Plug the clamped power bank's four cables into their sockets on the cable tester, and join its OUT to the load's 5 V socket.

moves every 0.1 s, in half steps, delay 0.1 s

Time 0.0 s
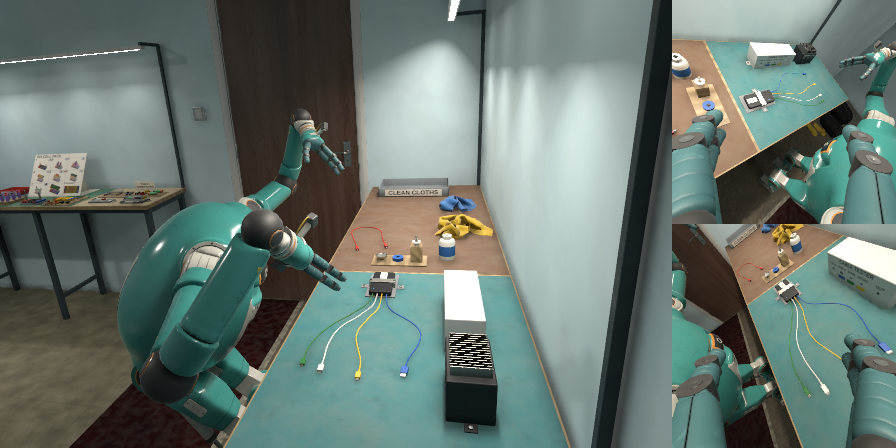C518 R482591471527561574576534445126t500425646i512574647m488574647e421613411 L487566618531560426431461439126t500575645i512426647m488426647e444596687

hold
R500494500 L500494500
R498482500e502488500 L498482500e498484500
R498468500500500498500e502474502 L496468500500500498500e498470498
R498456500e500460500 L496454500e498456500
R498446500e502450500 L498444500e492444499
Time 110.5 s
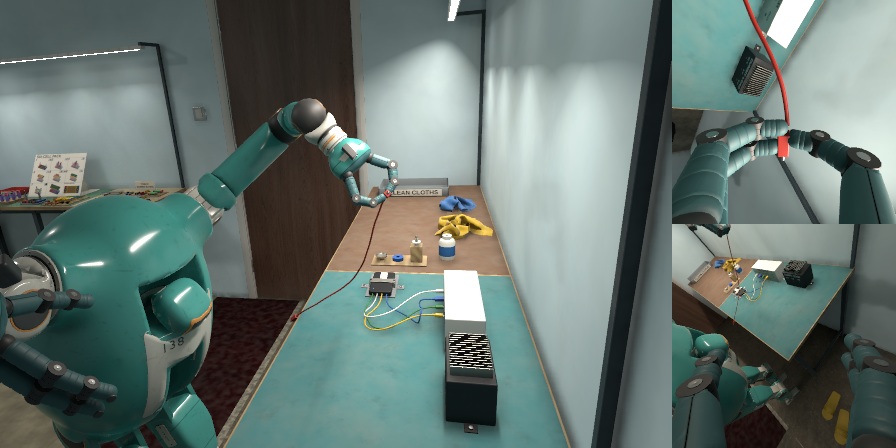C518 R428562356555561557546535418126t500425646i512574647m488574647e345581328 L524557465564571470577446535002t500512629i512495629m488489630e466525553

Le520528499
Le520528497
Le520530497
Le517526496
L500502500e519528495
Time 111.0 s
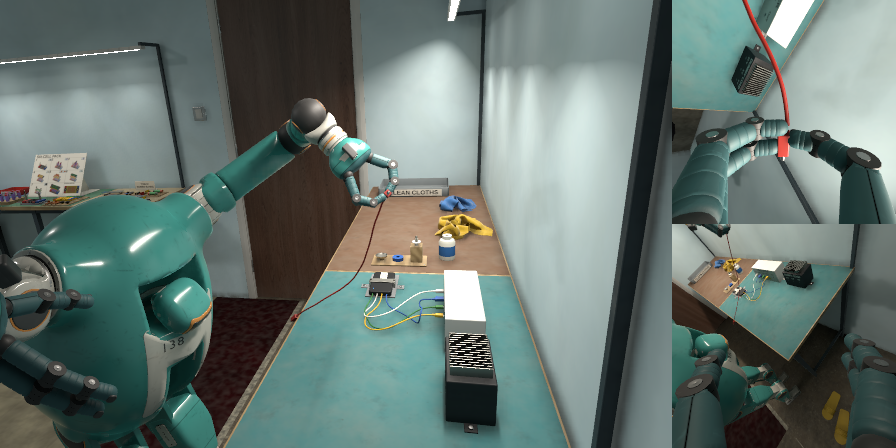C518 R428562356555561557546535418126t500425646i512574647m488574647e345581328 L524557465564571470576446535002t500512629i512495629m488489630e473534553

Le519530495
hold
hold
hold
hold
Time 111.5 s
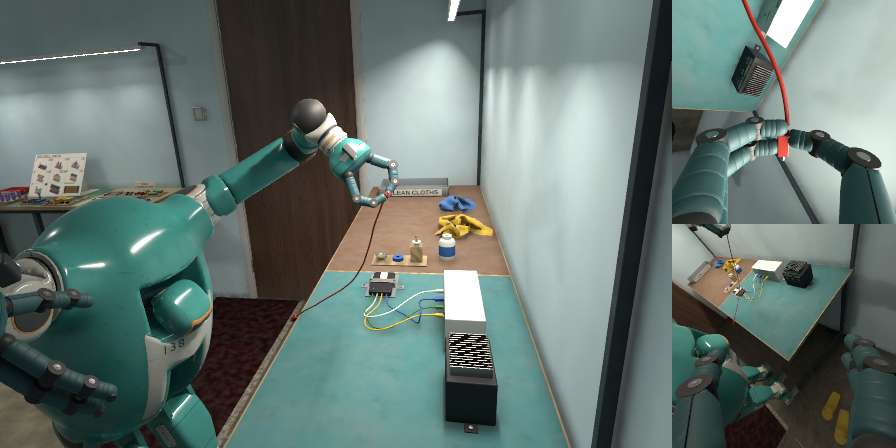C518 R428561356555561557546534418126t500425646i512574647m488574647e345581327 L524557465564570470576445535002t500512629i512495629m488489630e475538552

hold
hold
hold
hold
L499486486493500496500
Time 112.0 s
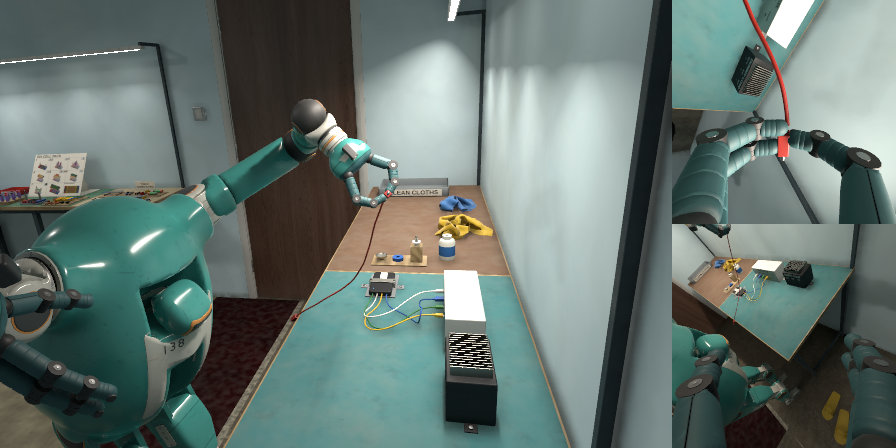C518 R428562356555561557546535418126t500425646i512574647m488574647e345581327 L524557465564571470576446535002t500512629i512495629m488489630e475538552

L497470470485500489500e497488495
L495458456480502484500e494478493
Re494496501 L496450450475502481500e490472492
L493450446472502480500e489472490
L488448443470504480500e491474488
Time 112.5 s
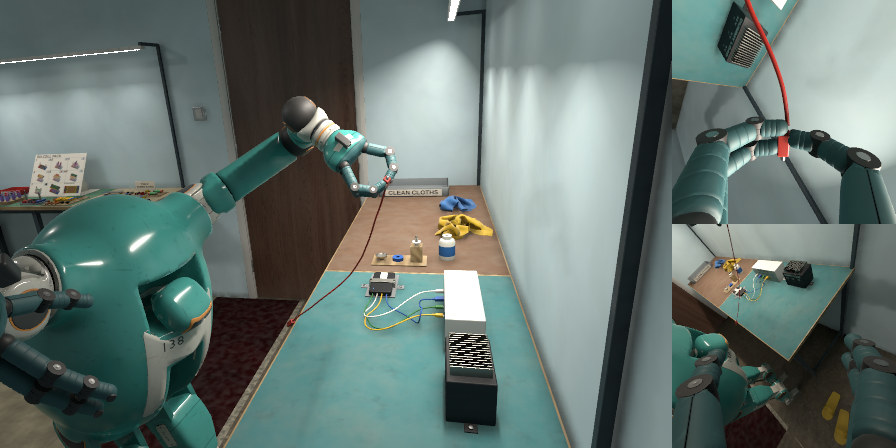C518 R428562356555561557546535418126t500425646i512574647m488574647e344580328 L523547455572556458570443544002t500512629i512495629m488489630e474534551

L482442443469506481500e486468487
L478448446469506485500
L473450447470506487500
L467452448470508487500
L461454450469510489500
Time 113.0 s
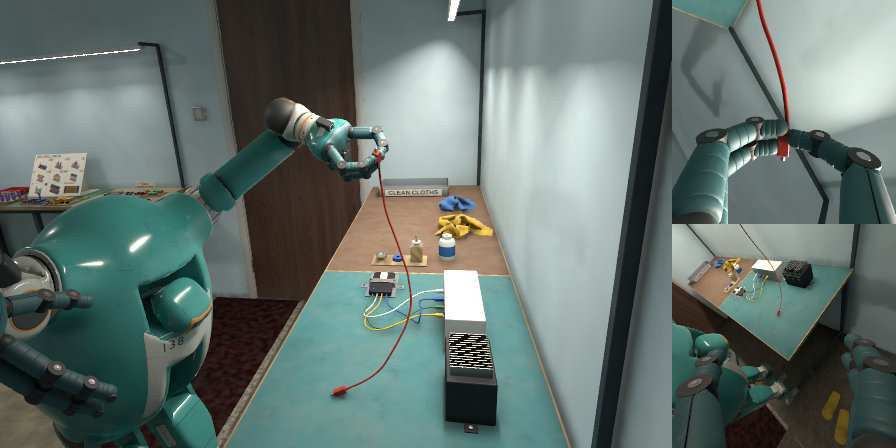C518 R428562356555561557546535418126t500425646i512574647m488574647e344580328 L518532439576531442564447556002t500512629i512495629m488489630e472527546

L455456451469510493500
L454458456472510495500
L456462457474510494500e510502475
L462468464476510494500
L470476470481508497500
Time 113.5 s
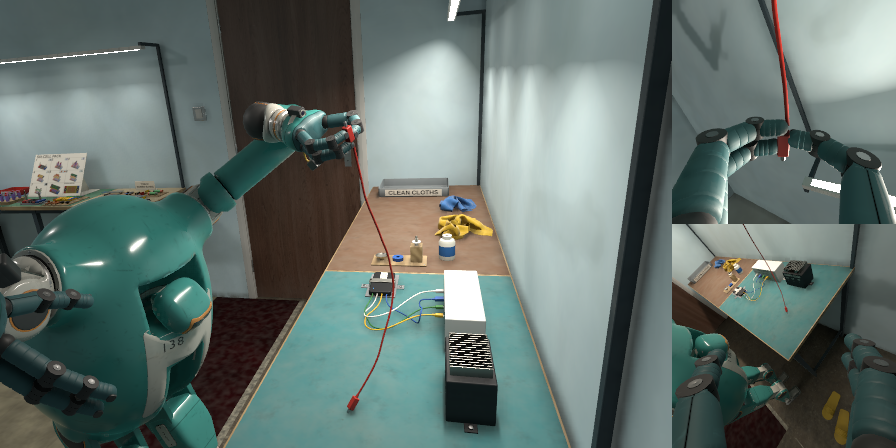C518 R427562356555561557546535418126t500425646i512574647m488574647e344580328 L506520426571509430567459562002t500512629i512495629m488489630e473526541

L476480477487506497500e488478486
L482484484491504496500e477466499
Le480474503
hold
hold
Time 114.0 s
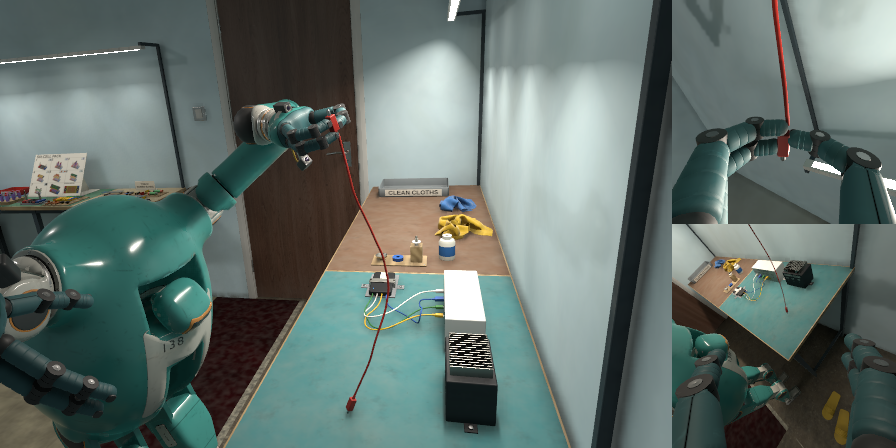C518 R427562356555561557546535418126t500425646i512574647m488574647e344580328 L501516422568500427568463564003t500512629i512495629m488489630e471521538

hold
hold
hold
hold
L500500500
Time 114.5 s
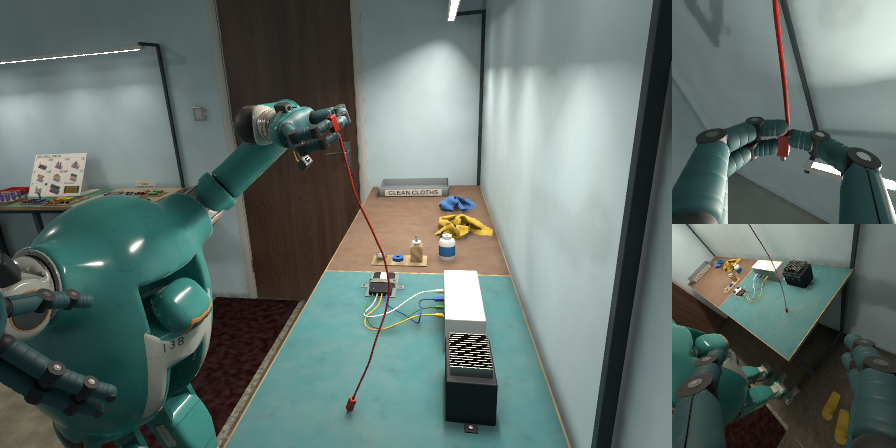C518 R427562356555561557546535418126t500425646i512574647m488574647e344580328 L501516422568500427568463563003t500512629i512495629m488489630e471521538

hold
L502506516503498503500
L505512538510494506500
L509516560517488510500
L512522575520486514500
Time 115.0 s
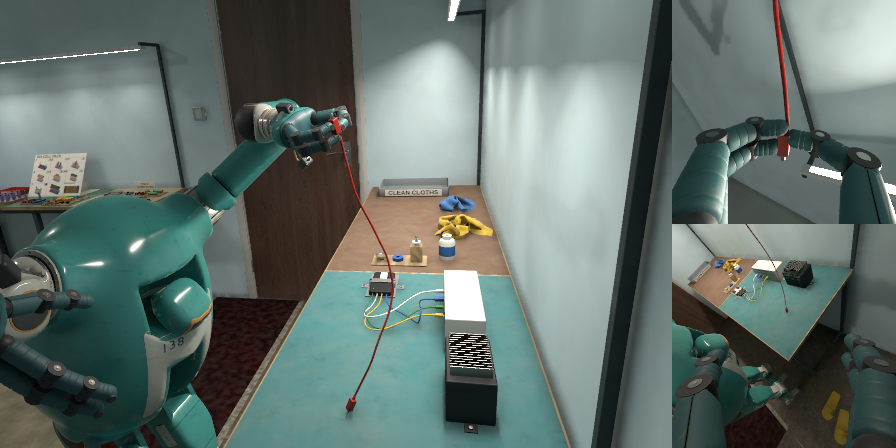C518 R428562356555561557546535418126t500425646i512574647m488574647e344580328 L502518427570506429567462564003t500512629i512495629m488489630e469521541

L512528583522484515500
L516532589524484515500
L516534589525484517500e483516549
L517536586523482517500e488518542
L519542584523482517500
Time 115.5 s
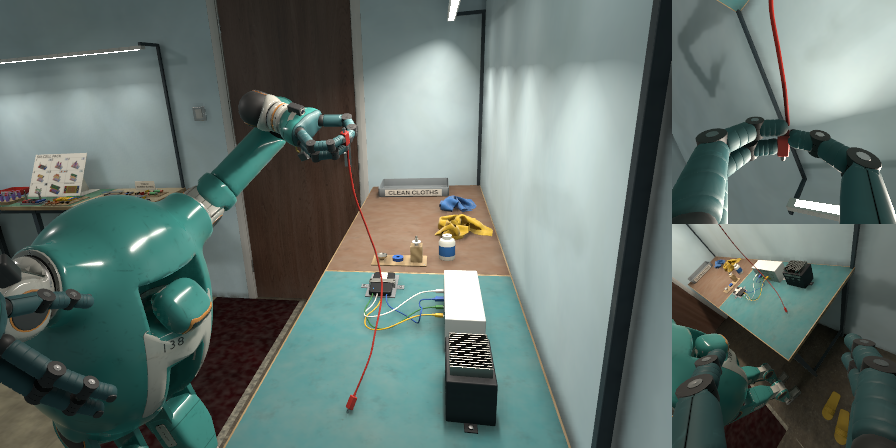C518 R427562356555561557546535418126t500425646i512574647m488574647e344580328 L506527451577530444563458565003t500512629i512495629m488489630e464523555

L518546582521484518500
L518550580519484518500
L519552578517484518500
L521552577516484517500
L521554577516484517500
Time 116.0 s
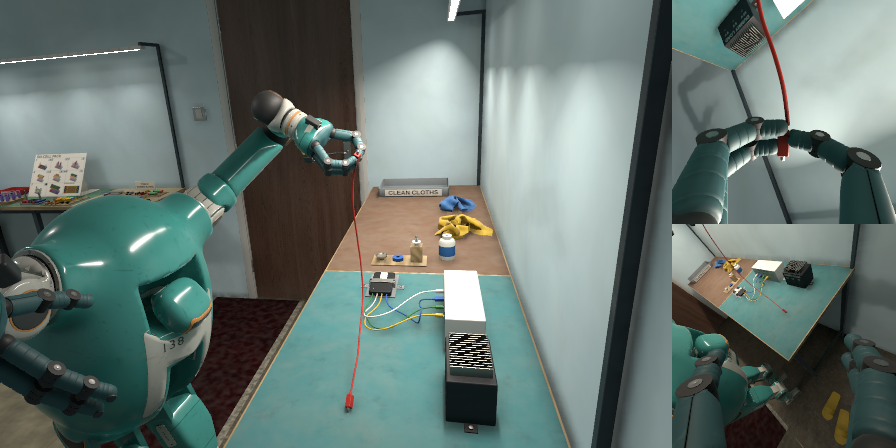C518 R428562356555561557546535418126t500425646i512574647m488574647e344580328 L511541473578551463560456567003t500512629i512495629m488489630e459528566

L521554575515484519500
L520552573514484517500
L519548567514486515500
L514542558514488513500
L512534549511490512500
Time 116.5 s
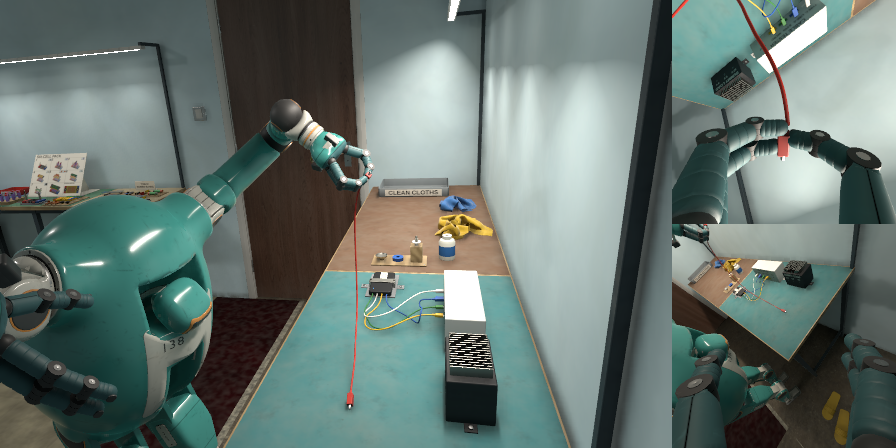C518 R428562356555561557546535418126t500425646i512574647m488574647e344580328 L516555493573566481558456569003t500512629i512495629m488489630e456534574

L512528538509492510500
L508516523505494505500
hold
hold
hold
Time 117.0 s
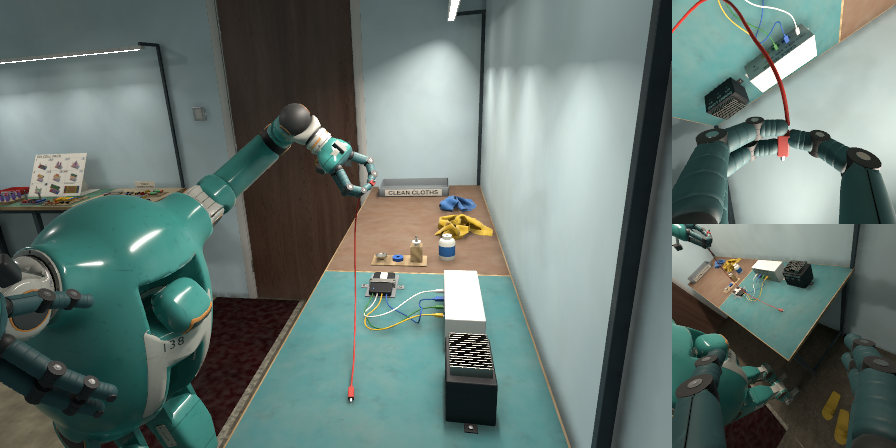C518 R428562356555561557546535418126t500425646i512574647m488574647e344580328 L518560501570571489556455569003t500512629i512495629m488489630e455536576

L500500500
hold
hold
hold
hold
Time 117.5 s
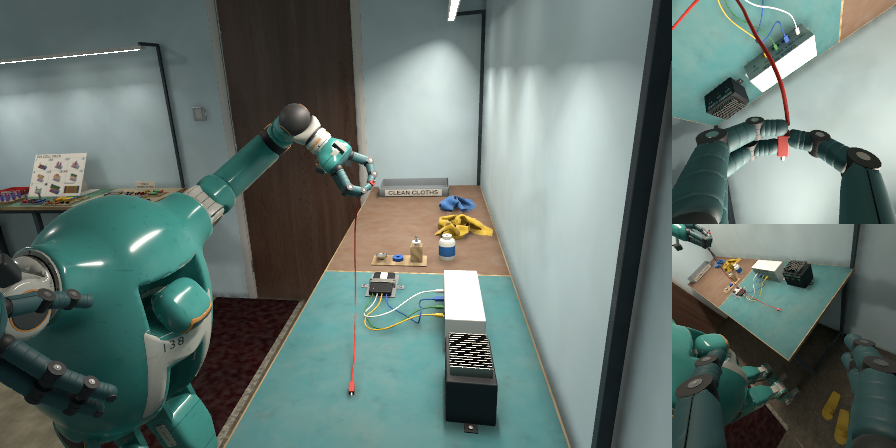C518 R428562356555561557546535418126t500425646i512574647m488574647e344580328 L518560500570571489556455569003t500512629i512495629m488489630e455536576

hold
hold
hold
hold
hold
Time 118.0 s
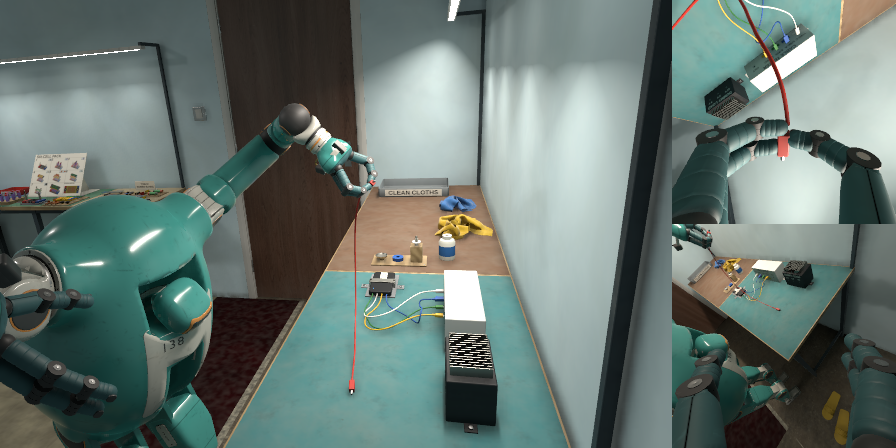C518 R428562356555561557546535418126t500425646i512574647m488574647e344580328 L518560500570571489556455569003t500512629i512495629m488489630e455536576

hold
hold
L501500504500500502500
L502502508500498502500
L503504514499496502500
L505506519499494504500
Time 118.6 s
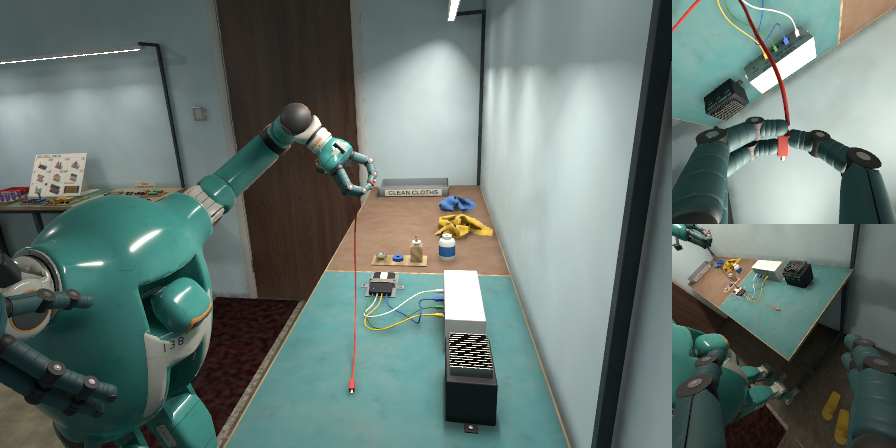C518 R428562356555561557546535418126t500425646i512574647m488574647e344580328 L518560502569571489556456570003t500512629i512495629m488489630e455537576

L506508525501492504500
L507512529501490506500
L506514532499488506500
L507516535499488506500
L509520537500488508500
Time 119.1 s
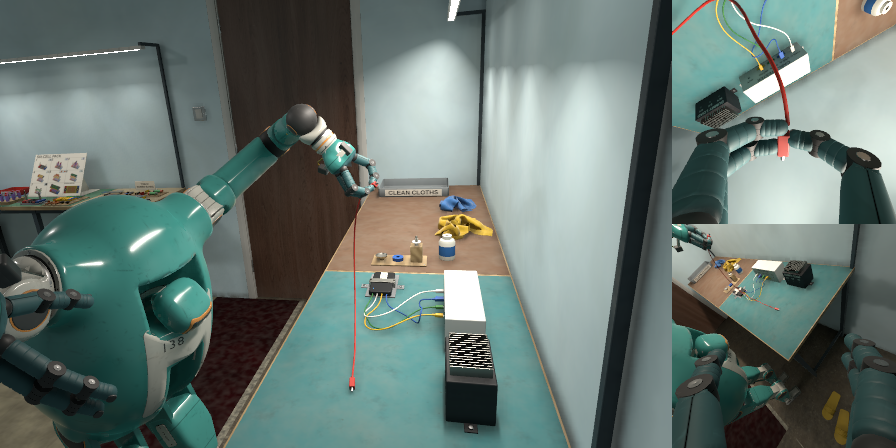C518 R428562356555561557546535418126t500425646i512574647m488574647e344580328 L519563509566575495552459575003t500512629i512495629m488489630e454538578

L509524537500488508500
L507528537498488509500
L507530535499488511500
L506534532499488511500e500516510
L505538528499488511500e505520511
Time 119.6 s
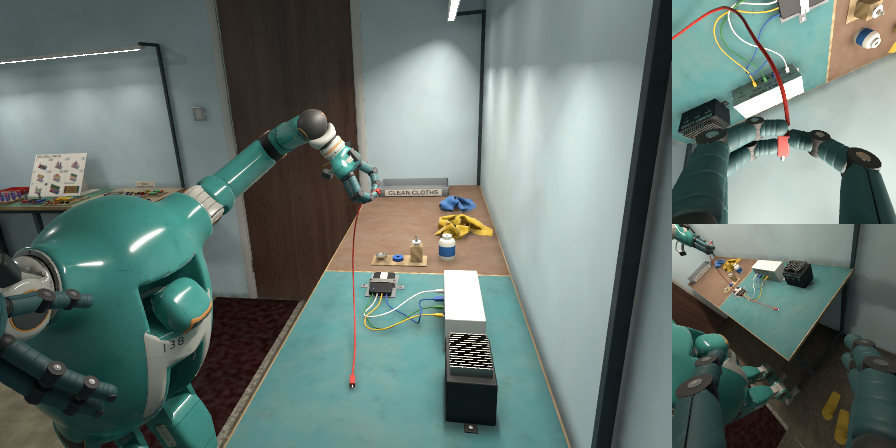C518 R427562356555561557546534418126t500425646i512574647m488574647e344580328 L521571519560580501547464581003t500512629i512495629m488489630e451542581

L505540521499490511500e506520509
L504540516499492511500e508518508
L503548512497494511500e509518502
L503550505497494511500e511516501
L504546499499496511500e512512499
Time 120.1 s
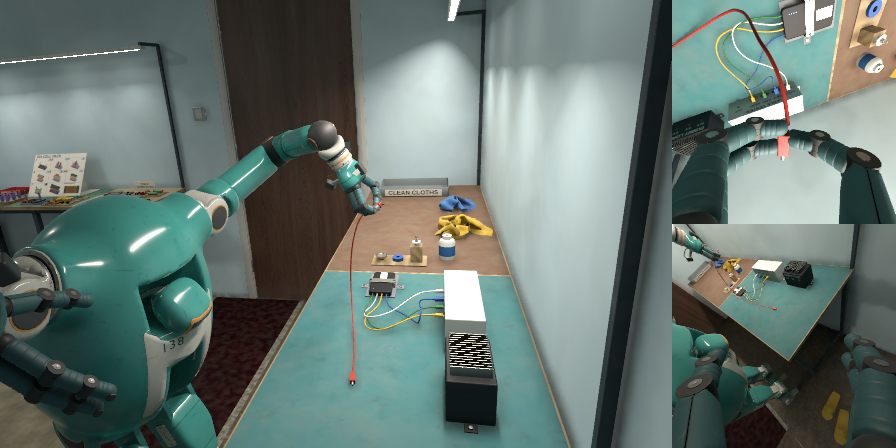C518 R427562356555561557546535418126t500425646i512574647m488574647e344580328 L522582524551586504544470585003t500512629i512495629m488489630e452547583

L502532493498498509500e510506498
L499532494498498509500e510510498
L499526494e512518499
L500524492499500504500e518530500
L501530485498502507500e530548495
